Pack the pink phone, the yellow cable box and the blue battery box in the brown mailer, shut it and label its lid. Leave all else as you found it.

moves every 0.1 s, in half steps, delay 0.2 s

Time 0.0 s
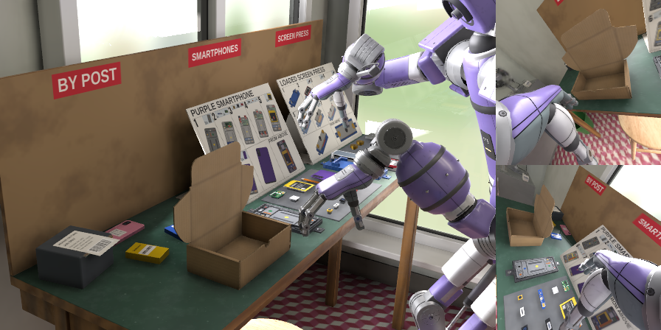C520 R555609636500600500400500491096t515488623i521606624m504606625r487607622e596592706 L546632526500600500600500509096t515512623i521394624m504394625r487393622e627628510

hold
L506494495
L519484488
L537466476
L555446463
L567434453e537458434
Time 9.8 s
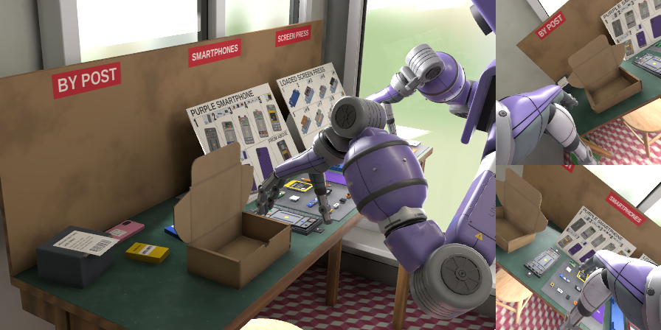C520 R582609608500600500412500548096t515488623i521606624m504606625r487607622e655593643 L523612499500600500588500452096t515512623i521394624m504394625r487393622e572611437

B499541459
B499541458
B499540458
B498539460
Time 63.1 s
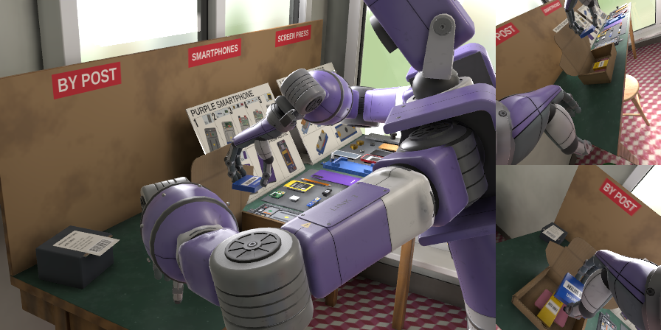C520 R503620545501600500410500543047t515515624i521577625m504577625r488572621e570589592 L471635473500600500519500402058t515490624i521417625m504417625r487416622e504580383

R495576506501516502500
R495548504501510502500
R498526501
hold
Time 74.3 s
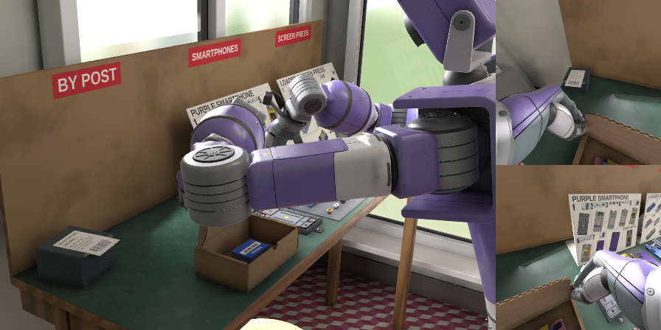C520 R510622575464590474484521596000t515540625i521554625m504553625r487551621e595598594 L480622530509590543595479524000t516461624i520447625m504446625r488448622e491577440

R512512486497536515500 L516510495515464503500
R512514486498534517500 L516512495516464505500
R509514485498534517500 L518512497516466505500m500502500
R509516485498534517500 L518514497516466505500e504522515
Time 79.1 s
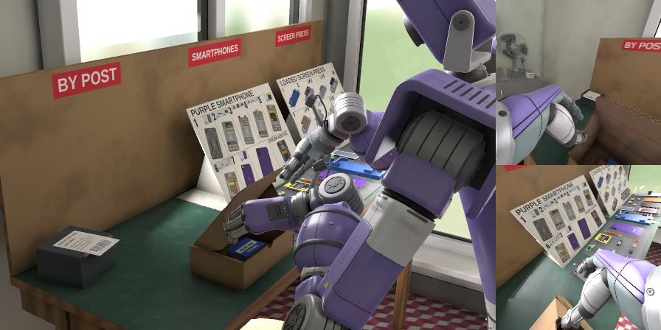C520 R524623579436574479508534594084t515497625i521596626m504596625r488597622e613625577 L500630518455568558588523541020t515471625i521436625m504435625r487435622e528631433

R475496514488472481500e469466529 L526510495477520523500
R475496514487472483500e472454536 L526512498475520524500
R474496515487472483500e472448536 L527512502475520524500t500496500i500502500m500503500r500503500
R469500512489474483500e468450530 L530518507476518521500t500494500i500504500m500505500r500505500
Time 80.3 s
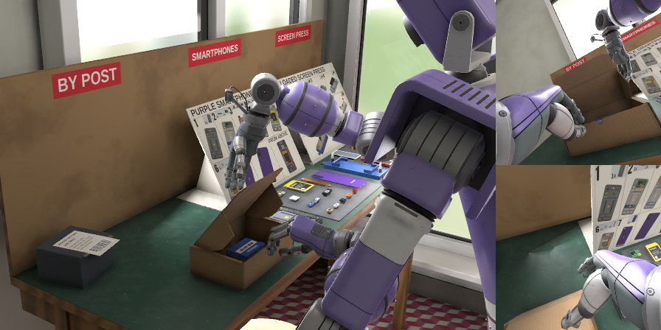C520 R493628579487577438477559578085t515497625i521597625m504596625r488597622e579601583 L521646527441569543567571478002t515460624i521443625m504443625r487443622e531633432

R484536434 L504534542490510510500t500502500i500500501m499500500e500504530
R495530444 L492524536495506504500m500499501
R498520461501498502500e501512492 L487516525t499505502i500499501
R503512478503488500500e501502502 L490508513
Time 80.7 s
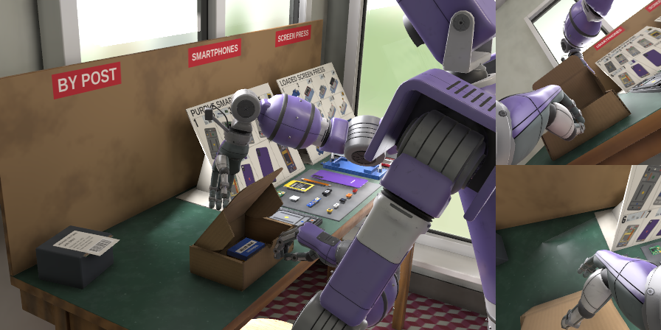C520 R486637565491577437476560576085t515497625i521597625m504596625r488597622e570603574 L524655537438567541556574464000t515460623i521445626m504445625r487443622e532635442

R507504490506478501500e502498506 L495504504
R510502493509474505500e509502508 L500500500500500500500
R510502493510478510500
R512506493513486513500
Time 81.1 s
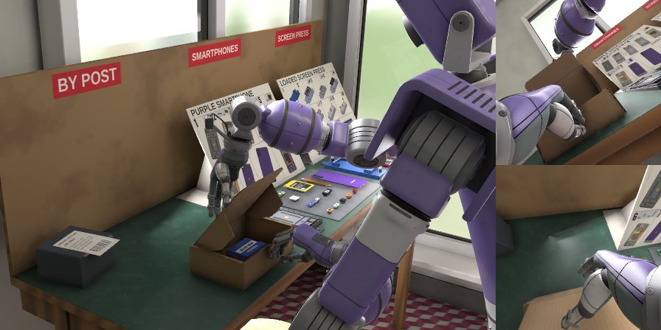C520 R487638561498579439467557575085t515497625i521597625m504596625r488597622e571603574 L522656539438567541556574464003t515462625i521445626m504444625r487443622e532635443

R512508493512494516500
R512512493509500515500
R512514493507502515500t499501500
R510514493507504512500t499502500
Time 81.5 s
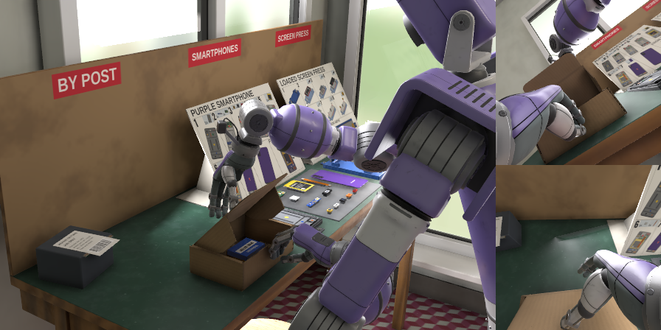C520 R490639560494584446455546576085t516496625i521597625m504596625r488597622e576606577 L522656539438567541556574464003t515462625i521445626m504444625r487443622e532635443

R508514491510506510500 L503500500
R507514490513506507500t498503500 L514498495499500498500
R507514490514504505500 L530494487498500497500
R507512490512502503500t498503500 L550484479494500492500
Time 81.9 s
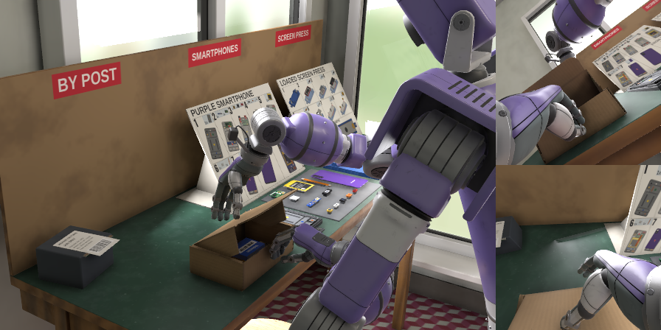C520 R491642559486586451453538580086t516496624i521597625m504596625r488597622e581611578 L523656539438567541556574464003t515462625i521445626m504444625r487443622e532635443

R505512491512502503500 L560472479491500485500e523510500
R505514491514504502500 L553452487487500480500e518508514
R504512489514506502500 L538436496483500475500e515508529
R503512490514506502500 L516430508482500473500e520510543
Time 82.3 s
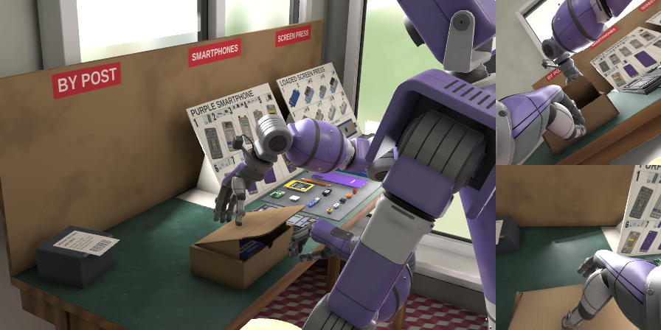C520 R493644558482590461454528584084t514498624i521597625m504596625r488597622e583613577 L535650535445576536563565459003t515462625i521445626m504444625r487443622e537637443

R501512492514504502500 L497438520482500473500e531512550
R502510493512504503500 L483460531483500475500e524506555
R502508493510504503500t501500500 L472484536485500477500e507498552
L478498524e497496532
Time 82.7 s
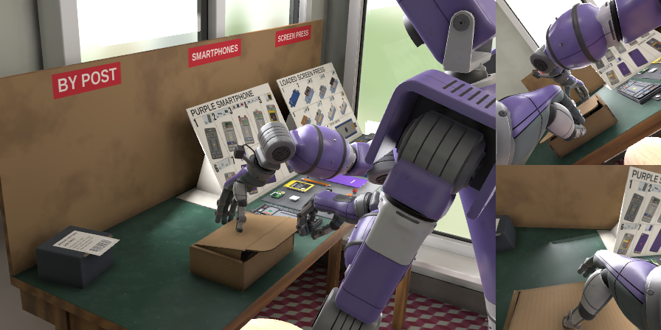C520 R493645556480593469456520588083t514498624i521597625m504596625r488597622e583614576 L537639537460588526574548452003t515462625i521445626m504444625r487443622e541639450

Rt502500500 L492498509498500497500e499498511
Rt502500500 L500498500500500500500e498498501
hold
Rt501499500 L500502500
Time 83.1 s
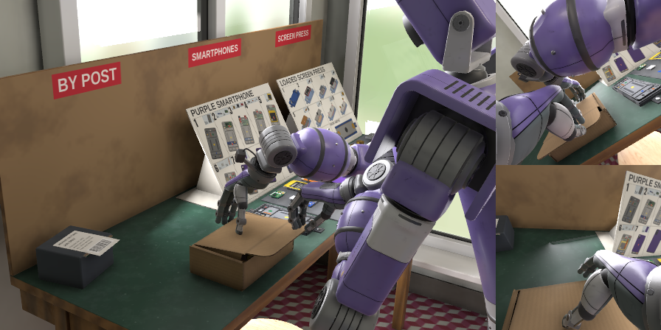C520 R493646556479594472457517589083t514498624i521597625m504596625r488598622e583614575 L534638541467592521577539450003t515462625i521445626m504444625r487443622e541639457

Rr500499500
Rt501499501
R500504500503504500500r500498500 L500508500
R502504499504506499500 L500520500501500502500
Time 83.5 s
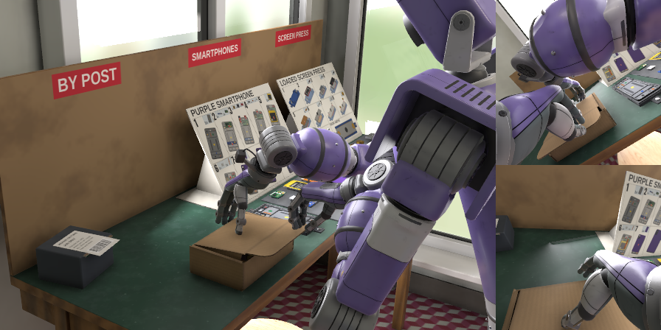C520 R493646556479594472457517589084t515497624i521597625m504596625r488598622e583614575 L534638541467592521577539450003t515462625i521445626m504444625r487443622e541638457

R503506498506506501500 L497530500502500503500
R502506499506506501500t499503500i500498500m500499500 L497534500504500505500
R502508499506504501500t500508501i500496501m500497500 L500540500507500510500
R500508497508504501500t500514501i500493501m500496500r499498500 L502548499512498519500
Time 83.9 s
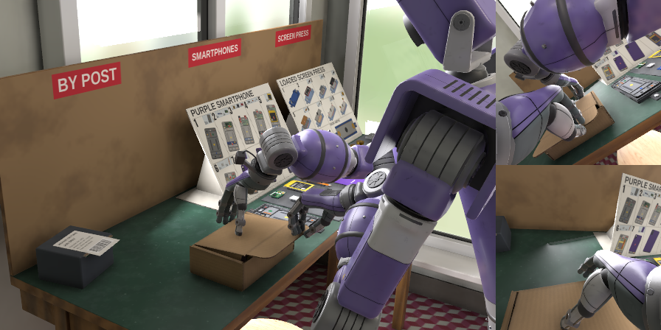C520 R493646556478594475460514590085t516496625i521597625m504596625r488597621e582615575 L534642541466591522577541450003t515462625i521445626m504444625r487443622e542639454

R500504497508502501500 L503552498517500525500e500502464
Rt500507500i500498500m500499500 L503556498520500530500e498500468
Rt500504500i500502499m500501500r499498501 L502554499518500527500
R500508503500502500500t500502500i500503499m500502500 L502542499513500520500
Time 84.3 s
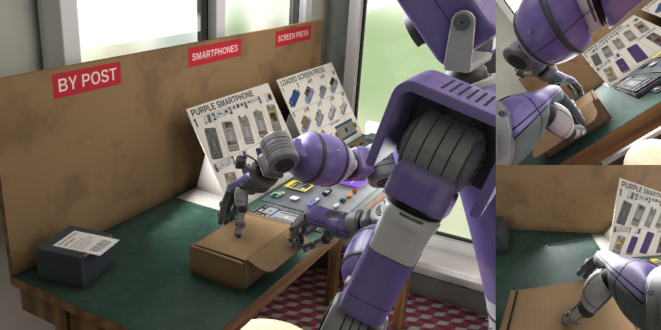C520 R494646556477595479460510591075t515501625i521590626m504593625r488598621e582615574 L534652541450580533568560457004t515462625i521444626m504442626r487443622e542639446

Rt500501500i500503499 L500530500509500515500
Rt500500501i500503500r500499500 L497528500509500515500i500503499
R500506503499502498500t500499500m500501500r499500500 L496524501507500512500
R500504503496502498500 L491516505503500508500i500504498
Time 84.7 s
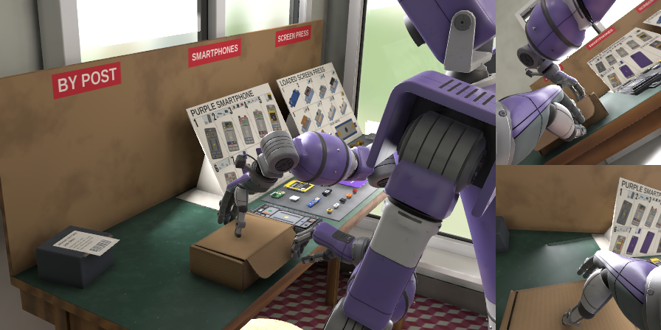C520 R494646556477595479461511591078t515500625i521593625m504595625r488598622e582615574 L534658541439568540558573463005t515462625i521441626m504444625r487443622e544640444

R498500504489502499500m500501500 L489498506502500506500i500501500
R498492507476504498500t499499500i500501500 L489488506504500505500i500499500
R497488512469506496500t499497500m500501500r500497500 L489478509504500505500m499496502
R497488512466508496500i500501500r500495500e502492509 L489466509504500505500
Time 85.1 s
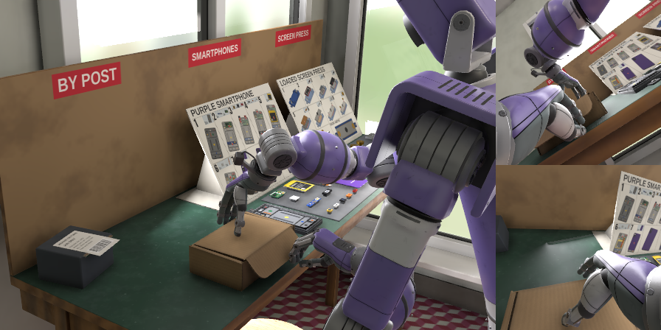C520 R493646556478594473462517591080t515500625i521595626m504595625r488600621e582615574 L533659541436565542554576464001t515462625i521445625m504448624r487443622e544640444

R496490511469512496500r499493501 L486458508m499494503
R497492510473514498500r498491502 L483454508499498498500i500497501m500493503
R498494507479512499500r498489502 L482458509495498494500t500505499i501491501m500486503r500494500e484494512
R500498503486508498500r497488502 L481466512494500489500t500508500i501486502m500482503r500491500
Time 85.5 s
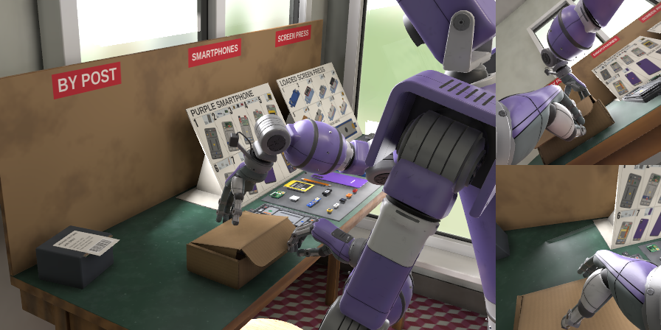C520 R492643559477585452469540586084t515497625i521596626m504596625r489604620e582614575 L531651543435563543553578465000t515462625i521446624m504448623r487444622e542639445

R502500499r497487502 L478478514492500486500i501485501m500480503
R502500496496504498500r497486502 L475486517491500485500i500489500m500484502r500496500
Rr497486502 L475492517491500485500i500494500m500488502
L475496517490500487500i499501500
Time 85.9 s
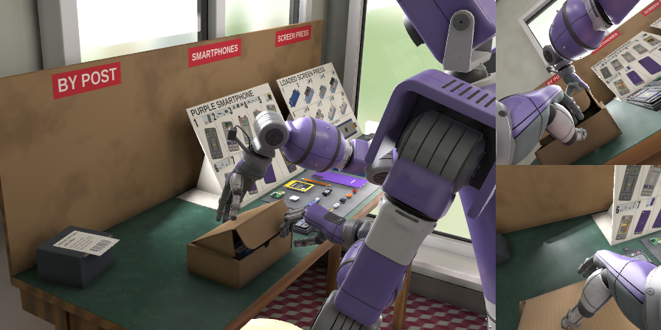C520 R492643559475582448472545585084t515496625i521596626m504596625r488600621e583614575 L528647545441571539560570461022t515470625i522432625m504433625r487435621e540638448

Rr498489501 L480496513493500490500i500504501m500494502
Rt499502499r499490500 Li500505500m500496502
Rt499503499 Li500504500m500498501
Rr500492500 Lm500499501
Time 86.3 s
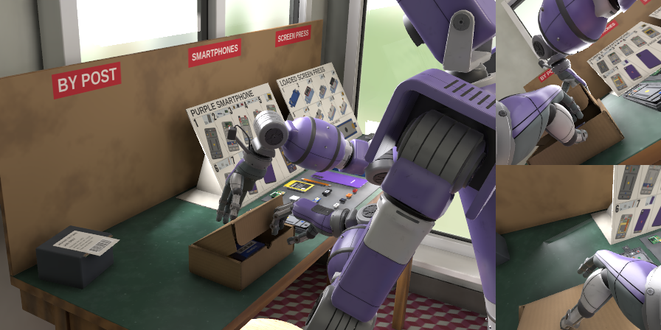C520 R492643559475581448472546584085t516495625i521596626m504596625r486595622e583614575 L524647547446577535564564458024t515470625i521433626m504430626r487435621e538638450

Lm500500501
Rt499501500r501494500 Lm500501501
R500500497503500500500r501495500 Lm500502500
R501500494506498501500r501496500 L497502500500502500500m500502500
R502502493507496500500t498501501 L496502498501502502500m500502499
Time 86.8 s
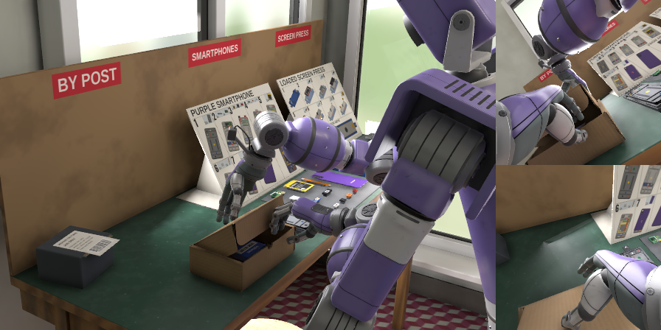C520 R492643559475582448472546584083t516498624i521596626m504596625r487594622e583614575 L524647547446577535564564458022t515470625i521436626m504432627r487435621e538638450

R503504490509496498500t498500501r500498501 L496500498
R503504490513496500500 L498502497502500503500
R504506489516494501500r500499500 L499502498504500505500
R504510489518492501500t497500500r499500500 L502504499505500506500m500496501
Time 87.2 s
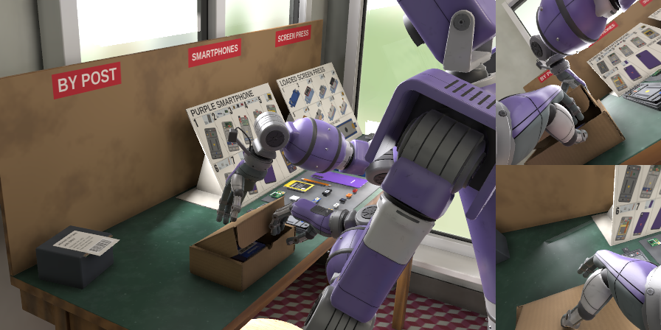C520 R492643558476584451470542586083t516498624i521596626m504596625r488593622e582614575 L524647547446576536563565458019t515471625i521436626m504438625r487435621e538638449

R504510489517492499500r499501500 L503502498504500505500
R503510490516494501500t496499499 L510500493502500503500m500494502
R503512490516496501500r500501500 L516494488m500493502
R503514490517496502500t495498499r500501499 L518490481e501502489
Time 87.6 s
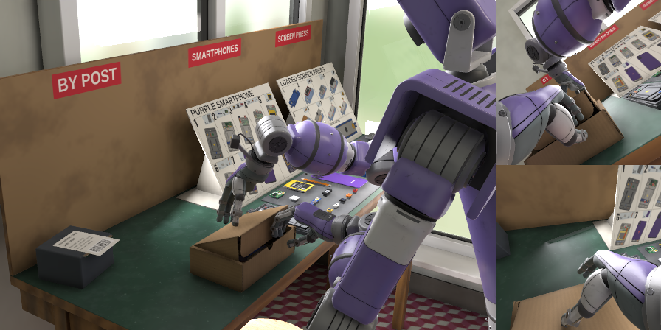C520 R493644557478588459466532588082t517499625i521596626m504596625r487594622e582614575 L525648546443573538561569460018t515470625i521436626m504440624r487435621e538638447

R503512490520496503500r500502499 L519486473m500495501e499500483
R504510492521498501500 L514486466m500501500e499500476
R504510492520498503500 L509488465m500503500
R501510492518498504500t497498500 L502490470501500502500m500504499
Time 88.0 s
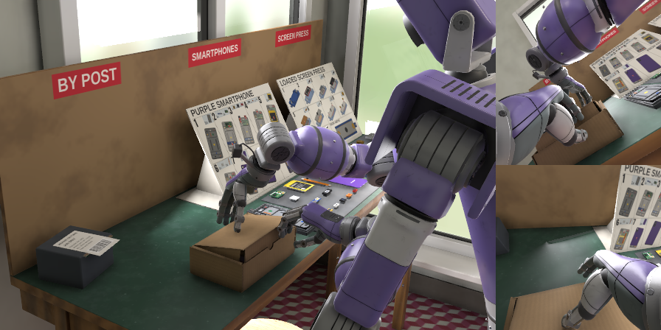C520 R493646556478592469463522590083t515498624i521596626m504596625r487595621e582615574 L529646542442572539560569460021t515470625i521436626m504433626r487435621e539638445

R500510493517500502500 L500492477
R501508494513500500500 L497496487501500502500
L498500494501500502500
hold
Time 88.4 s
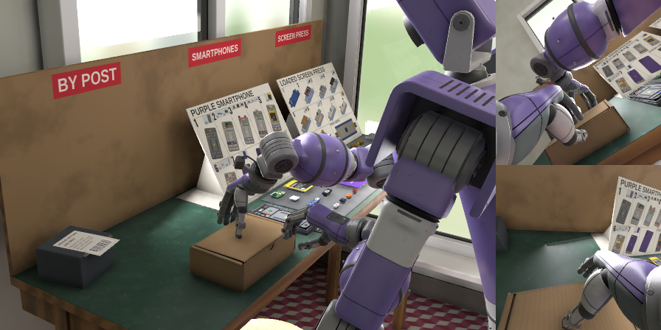C520 R493647555476595481462509592084t513497625i521596626m504596625r487596621e581615573 L530644535442571539560570460019t515470625i521436626m504436625r487435621e539638439

Rt499500499
hold
R500496500 L493496500500498500500t500505500i500495500m500495500r500495500
R500482500t500501500 L479492499501496502500m500494500
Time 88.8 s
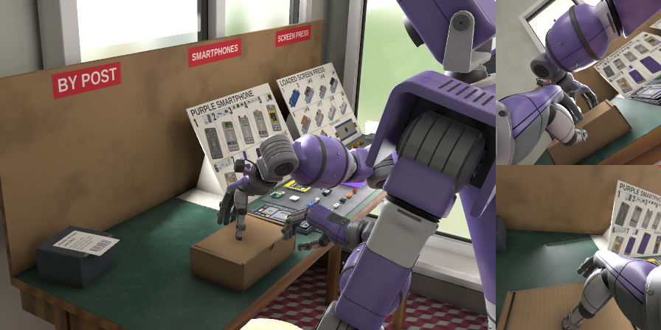C520 R493647555477596482462508592084t514496624i521596626m504596625r487597621e581615573 L530644535442571540559570461019t515470625i521436626m504436625r487435621e539638438

R504462505503502500500e491482512 L456486496501492504500m500495500
R513448513503504498500t502501501 L433480491501488504500
R522454529505510491500 L417476491501486504500e462482496
R534474542509514485500 L408476492502484506500e459478499
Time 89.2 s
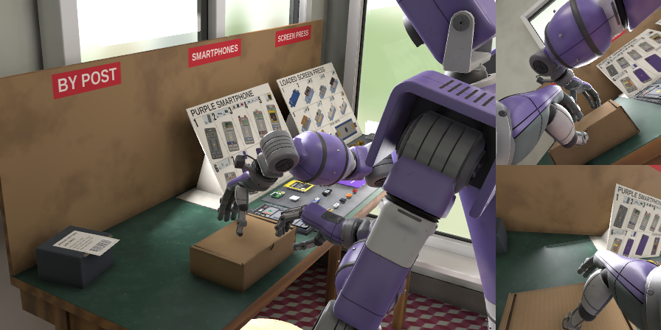C520 R494642556477596484463507593084t513497624i521596626m504596625r487597621e580612575 L523642534439570537559572464029t515475625i521431626m504431625r487431622e535636438

R541490550509518483500 L403480491504486505500e460476493
R546496553510520480500 L399486490502490503500e459474483
R546498553510520480500 L400494488501494502500e459472479
R546496553511518481500e508462537 L396500489501496502500e460468478
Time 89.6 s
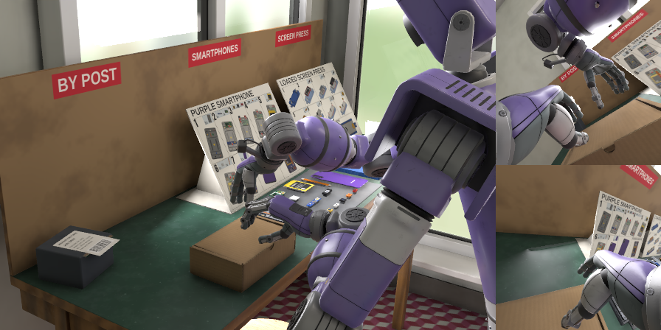C520 R501637564484598491473505596083t515498625i521596626m504596625r487597621e580610577 L505637532433567532560574471029t515475625i521431626m504431625r487430622e529632437

R539498548508516484500e508438550 L399506490500498503500e464470480
R529498538506514488500e504438542 L401508490500496503500e469472483
R520500523504508492500e501460524 L400510488e473474491
R509500511 L399514490501496502500e475476494
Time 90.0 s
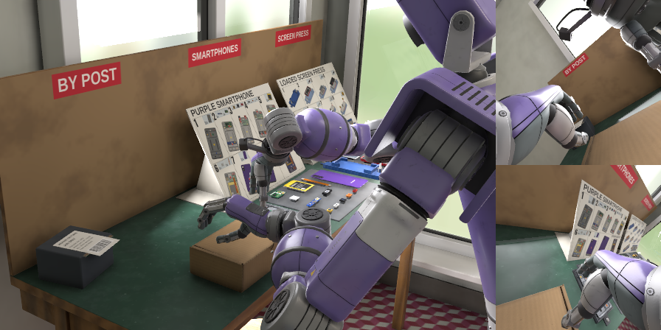C520 R512636576497600499487500599083t515498625i521596626m504596625r487597621e582599586 L480637529431566530560575473029t515475625i521431626m504431625r487430622e519625432

R501500502500500497500 L399518490501496502500
R500500500 L399518490501496502500
L403520489501496502500
L407518491501496502500
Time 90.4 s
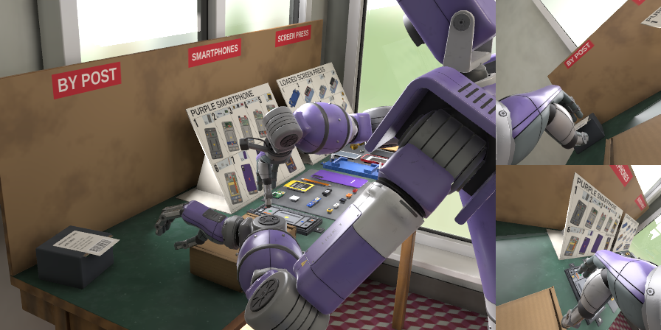C520 R514636578500600501490499599083t515498625i521596626m504596625r487597621e582597588 L461640528429565529560576475029t515475625i521431626m504431625r487430622e515621432

L424514493e483486518
L446508496500498500500e485488514
L470506498
L489504499
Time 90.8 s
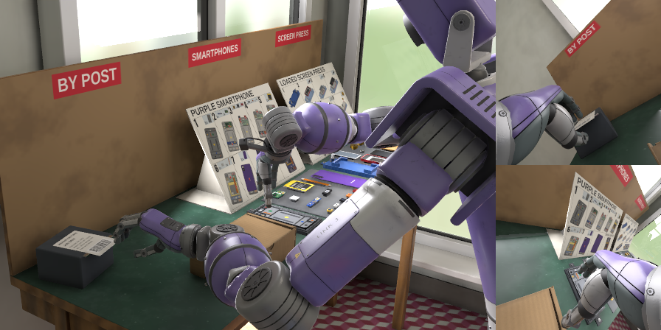C520 R514636578500600501490499599083t515498625i521596626m504596625r487597621e582597588 L440644525428564527560577477029t515475625i521431626m504431625r487430622e511618435

hold
hold
L501500502
hold
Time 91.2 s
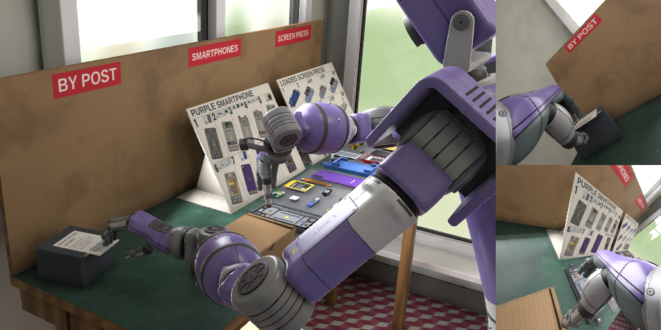C520 R514636578500600501490499599083t515498625i521596626m504596625r487597621e582597588 L438644525428564527560577477029t515475625i521431626m504431625r487430622e511618436

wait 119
L492502503
L483504508
L476504511
L475502509t500495500i500504500m500503500r500503500
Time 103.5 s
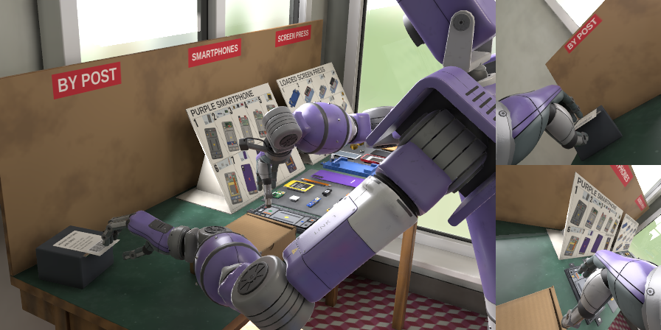C520 R514636578500600501490499599083t515498625i521596626m504596625r487597621e582597588 L437645525428564527560577477029t515475625i521431626m504431625r487430622e510618437

L477502510t500493500i500506500m500505500r500505500
L480502507t500493500i500506500
L488502504t500494500i500507500m500505500r500505500
Lt500495500i500506500m500505500r500505500
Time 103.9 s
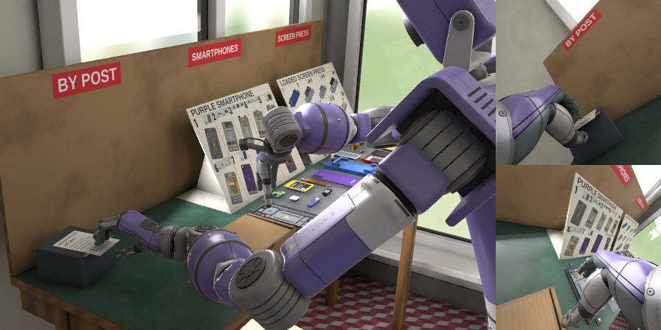C520 R514636578500600501490499599083t515498625i521596626m504596625r487597621e582597588 L431645528428564527560577477021t515471625i521435626m504434625r487434622e509617441

Lt500495500i500507500m500505500r500505500
Lt500495500i500507500m500505500r500505500
Lt500495500i500507500m500505500r500505500
Lt500494499i500502499m500505500r500505500
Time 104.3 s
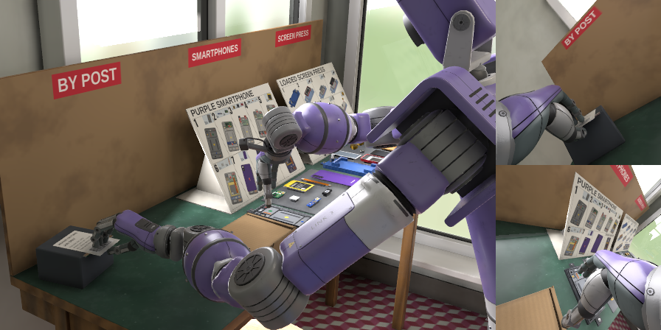C520 R514636578500600501490499599083t515498625i521596626m504596625r487597621e582597588 L430645528428564527560577477008t515464625i521443626m504440625r487440622e509617442

Lt500499499m500505500r500505500
Lm500505500r500505500
Lt501492498i500508498m500501499r500507500
Lt501485496i499510498m500502498
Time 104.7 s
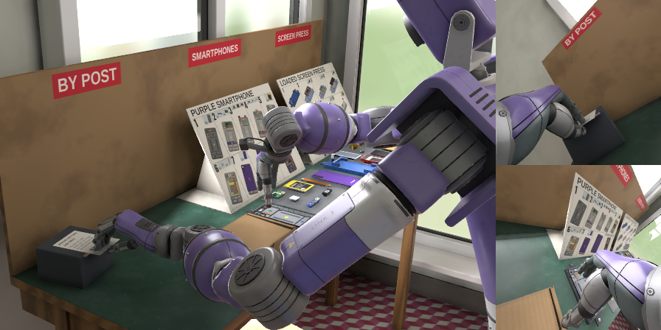C520 R514636578500600501490499599083t515498625i521596626m504596625r487597621e582597588 L431645528428564527560577477004t515463625i521444626m504444626r487445622e509617442

hold
Lr501504498
Lt502485495i499509496r501505498
Lt502485495i500510496m500502499
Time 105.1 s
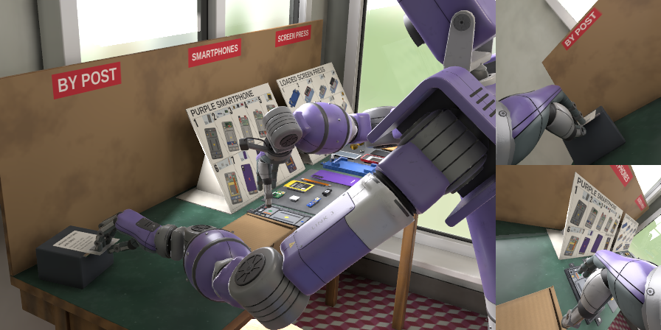C520 R514636578500600501490499599083t515498625i521596626m504596625r487597621e582597588 L431645528428564527560577477001t514463625i521447626m504446625r487449623e509617442

Lt502483494
hold
hold
Li498511496r501506497
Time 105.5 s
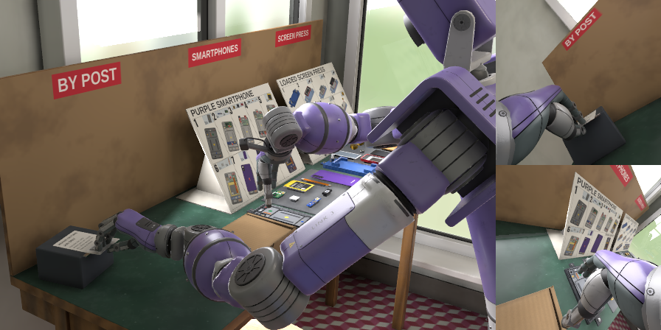C520 R514636578500600501490499599083t515498625i521596626m504596625r487597621e582597588 L431645528428564527560577477001t515462625i522448626m504446624r487449623e509617441

L498506501502500499500
hold
hold
hold
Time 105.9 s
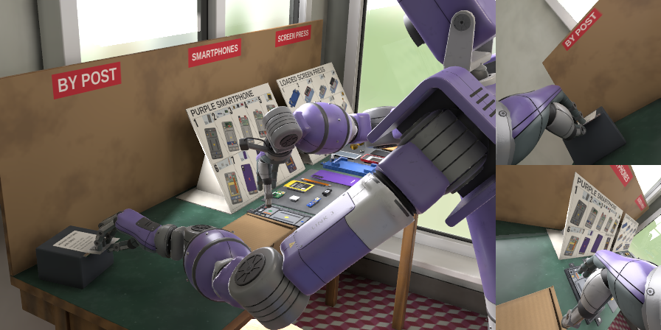C520 R514636578500600501490499599083t515498625i521596626m504596625r487597621e582597588 L431645528428564527559577477000t515462625i521448626m504446624r486449623e509617442

hold
hold
hold
Lm500501500r502506497
hold
hold
hold
hold
hold
hold
hold
hold
Lm500500501
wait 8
Rt500497500i500503500m500503500r500503500 L500492500
Rt500502500i500498500m500497500r500496500 L500478500
Rt500508500i500492500m500491500r500490500 L502464499t501486495i499512495m500501499e489484489
